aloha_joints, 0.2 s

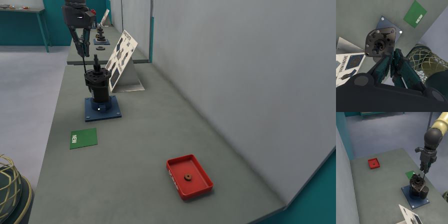R joints 160 11 11 104 -16 -60 98, 691 -207 270, -1 0 -100, -99 -13 1, 4. Torso joints 479. Base. Camera 608 -959 464, 47 70 -53, 86 -50 9
[2.801, 0.187, 0.195, 1.819, -0.280, -1.042, 1.714, 0.04, 0.479, 0.000, 0.000, 0.000]

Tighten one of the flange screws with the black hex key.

[2.805, 0.164, 0.172, 1.821, -0.246, -1.033, 1.780, 0.00, 0.479, 0.000, 0.000, 0.000]
